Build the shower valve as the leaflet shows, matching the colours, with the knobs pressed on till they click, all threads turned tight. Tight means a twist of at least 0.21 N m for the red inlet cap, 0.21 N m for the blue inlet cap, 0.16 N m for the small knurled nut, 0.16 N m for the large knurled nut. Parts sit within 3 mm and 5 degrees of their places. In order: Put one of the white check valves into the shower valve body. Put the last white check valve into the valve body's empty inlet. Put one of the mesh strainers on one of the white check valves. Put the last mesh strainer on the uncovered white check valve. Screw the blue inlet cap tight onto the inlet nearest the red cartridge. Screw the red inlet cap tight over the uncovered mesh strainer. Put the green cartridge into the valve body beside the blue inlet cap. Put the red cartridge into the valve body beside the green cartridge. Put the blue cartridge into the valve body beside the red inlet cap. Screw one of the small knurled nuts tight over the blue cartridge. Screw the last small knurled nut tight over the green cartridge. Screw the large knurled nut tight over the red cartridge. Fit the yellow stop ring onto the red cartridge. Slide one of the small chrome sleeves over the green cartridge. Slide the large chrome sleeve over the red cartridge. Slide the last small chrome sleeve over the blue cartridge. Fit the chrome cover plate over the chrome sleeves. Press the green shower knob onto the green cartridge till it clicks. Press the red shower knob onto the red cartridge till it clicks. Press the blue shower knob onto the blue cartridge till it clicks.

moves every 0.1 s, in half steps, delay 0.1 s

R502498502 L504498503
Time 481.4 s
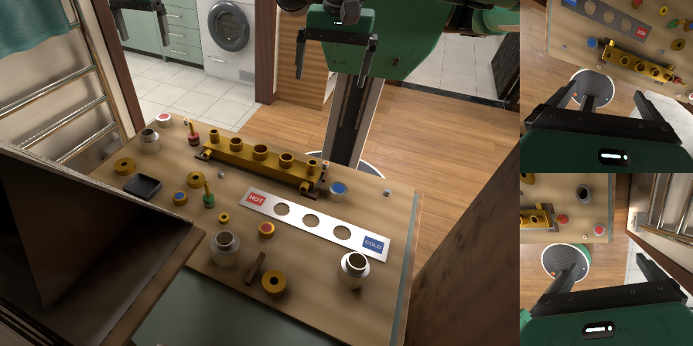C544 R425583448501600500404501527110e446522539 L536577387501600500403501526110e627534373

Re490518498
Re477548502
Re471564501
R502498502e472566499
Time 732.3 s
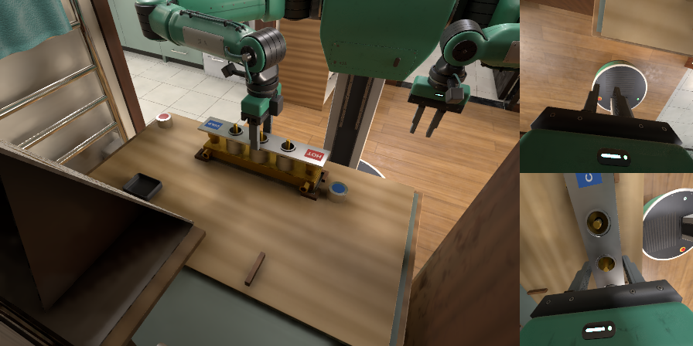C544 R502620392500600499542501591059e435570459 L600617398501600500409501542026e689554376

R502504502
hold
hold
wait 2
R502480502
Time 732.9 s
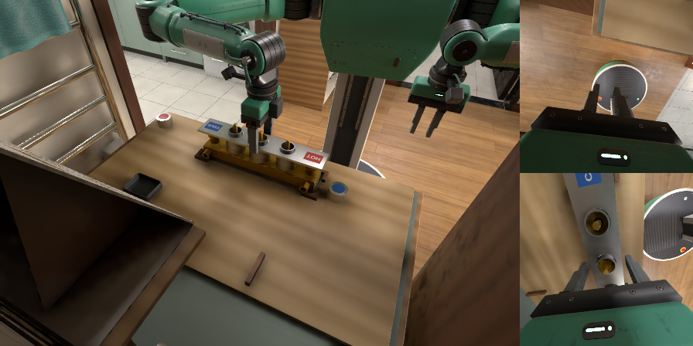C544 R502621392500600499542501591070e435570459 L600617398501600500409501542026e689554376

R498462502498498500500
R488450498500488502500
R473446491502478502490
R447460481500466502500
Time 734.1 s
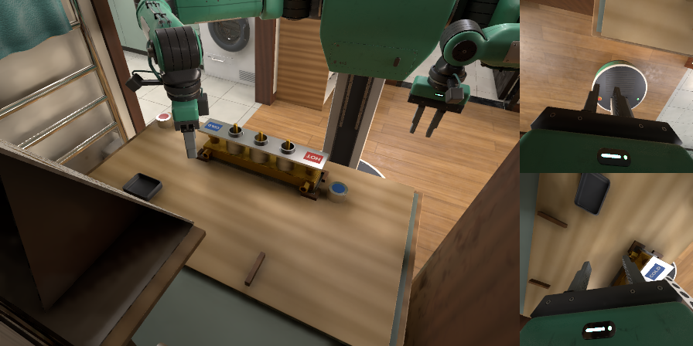C544 R457616377497600499472500596060e432568468 L600617398501600500409501542026e689554376

R393532463497454504500
R393532461497454504500
R395532461497456506500e511506471
R405528465497456506500e513506470
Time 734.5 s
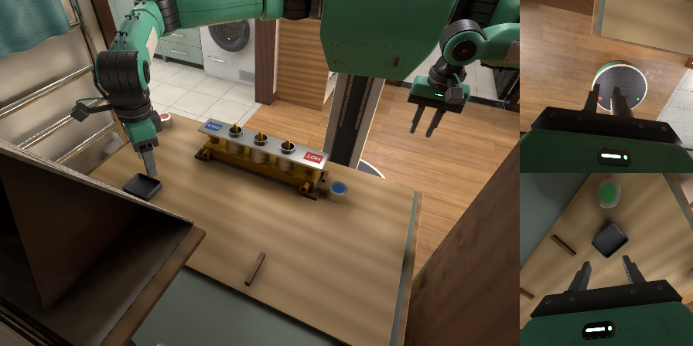C544 R433624369496600496441501581060e433570465 L600616398501600500409501542026e689554376

R416522469497456506500e516508468
R433520474495456505500e514510468
R449516479495458503500e513508472
R466508486497466504500
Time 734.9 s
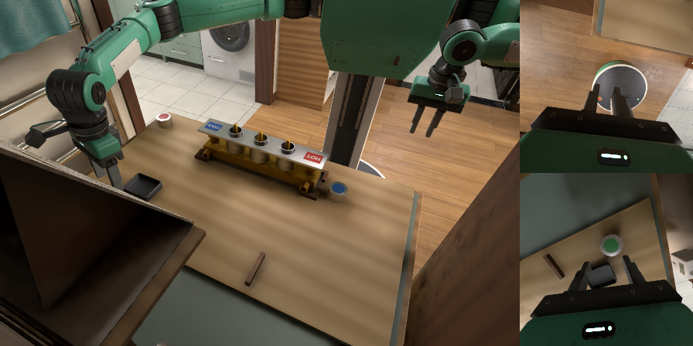C544 R415629363496600493417501556060e436571459 L600617398501600500409501542026e689554376

R481502493497476504500
R494500497498488502500
R500498500500496502500
hold
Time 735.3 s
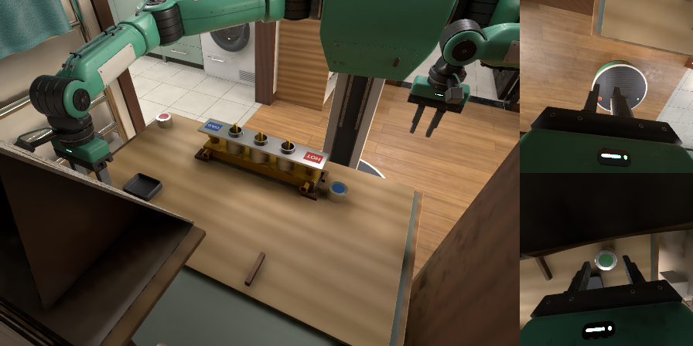C544 R411630361496600491410500543060e436572457 L600616398501600500409501542026e689554376

R504498501
hold
hold
hold
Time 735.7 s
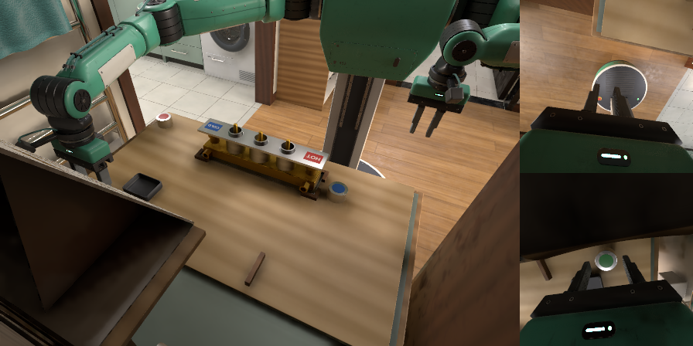C544 R411630361496600491410500543060e436572457 L600617398501600500409501542026e689554376

hold
hold
R504496503
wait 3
R504516501
R504534501
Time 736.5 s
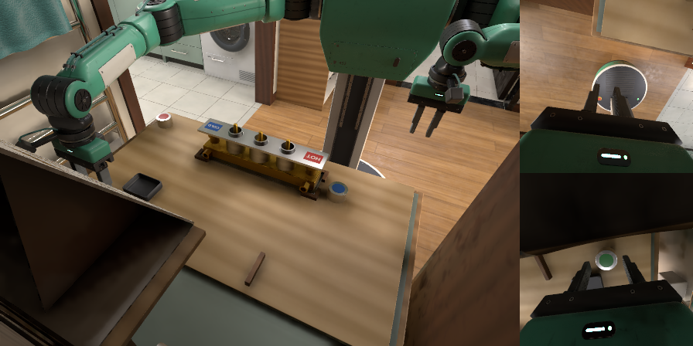C544 R411632361496600491410500543060e436572457 L600616398501600500409501542026e689554376

R502534502
R502524502
R504510503500500500500
hold
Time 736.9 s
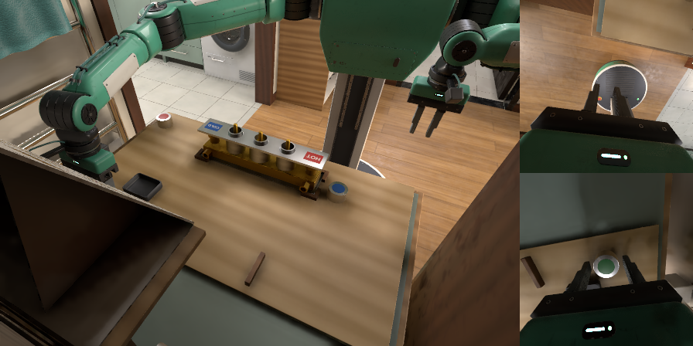C544 R411638361496600491410500543060e437575457 L600616398501600500409501542026e689554376

R502496500500500500473
R502498500
hold
hold
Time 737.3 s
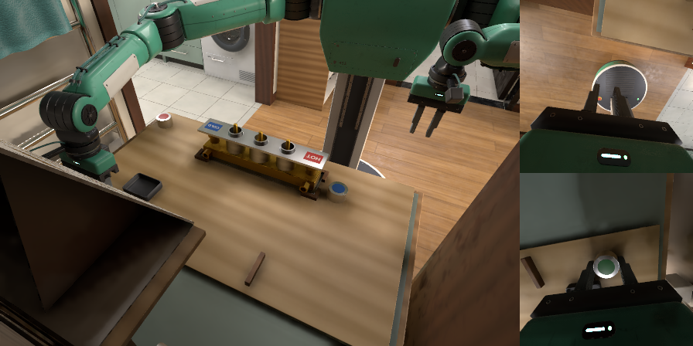C544 R411638361496600491410500543043e437575457 L600616398501600500409501542026e689554376

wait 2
R507480505
R515462509
R539450521
R569448536e480480543
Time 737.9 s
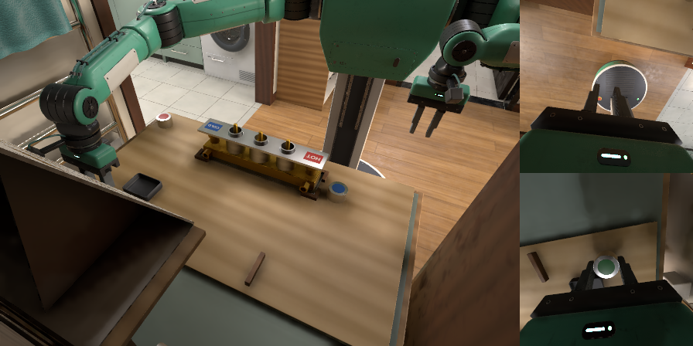C544 R415632363496600491410500543043e435573461 L600617398501600500409501542026e689554376

R589450550e479480553
R602454554e482480548
R610456558
R612458558
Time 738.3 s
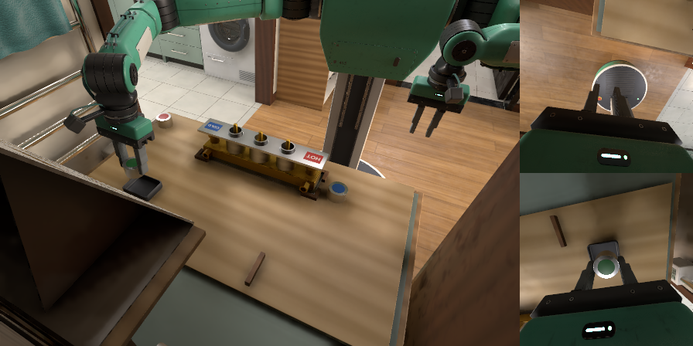C544 R436622374495599491410499543043e430568473 L600617398501600500409501542026e689555376

R611458560
R609458560
R608456557500500498500
R608458557
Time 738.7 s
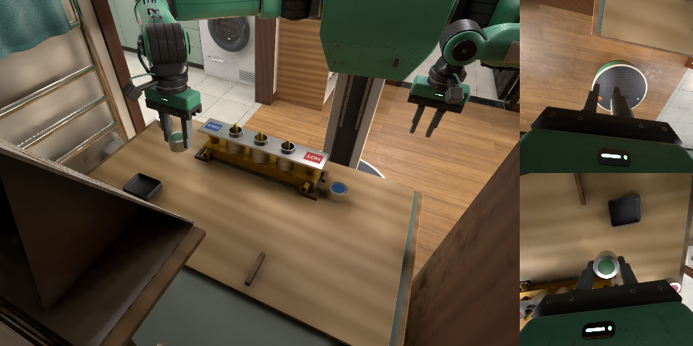C544 R460613386495599490410500543043e429566479 L600616398501600500409501542026e689554376

R604464557e503484496
R595472551
R578484540
R562496531
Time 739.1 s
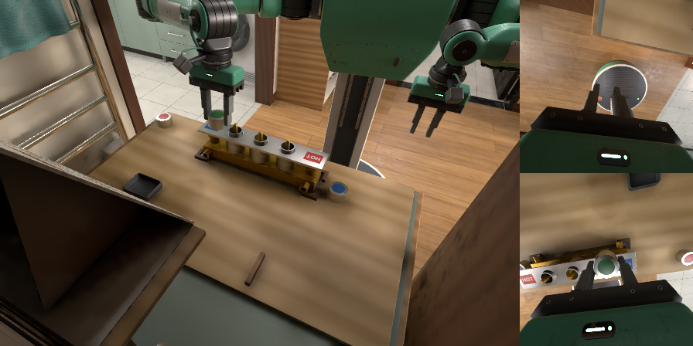C544 R480607397495599490410500543043e429564478 L600617398501600500409501542026e689554376

R543500522
R526502515
R513500508
hold
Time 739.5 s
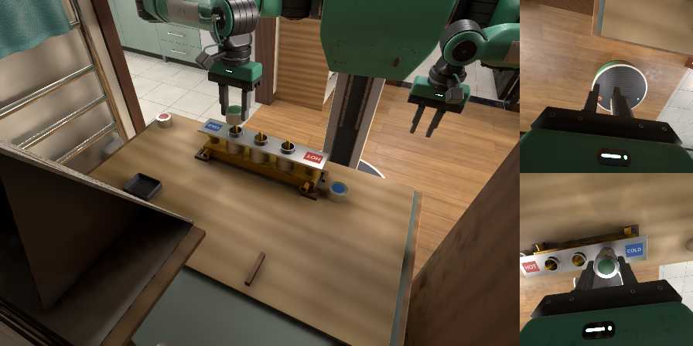C544 R486608400496599491410500543043e429564477 L600617398501600500409501542026e689554376

hold
hold
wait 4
R500506500
R498512500498500502500
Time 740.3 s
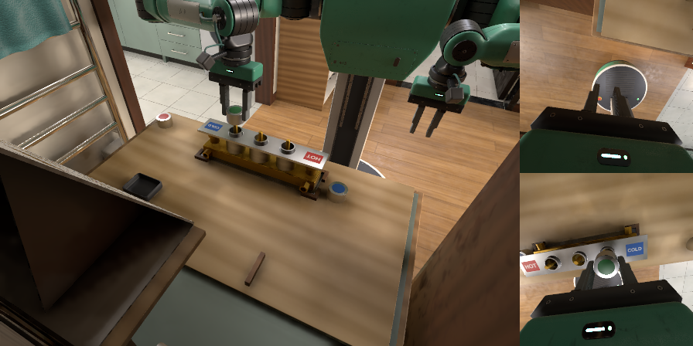C544 R486608400496599491410500543043e429565477 L600616398501600500409501542026e689554376

R498510500
R500508500
R502506500
R502504502
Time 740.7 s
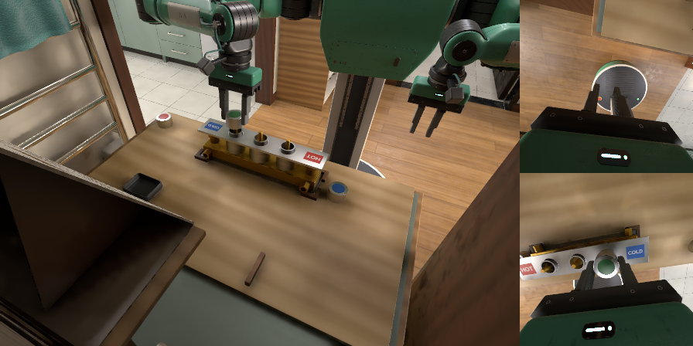C544 R486611400495599490410500543043e429565477 L600617398501600500409501542026e689554376

R502502502
hold
hold
R502510500
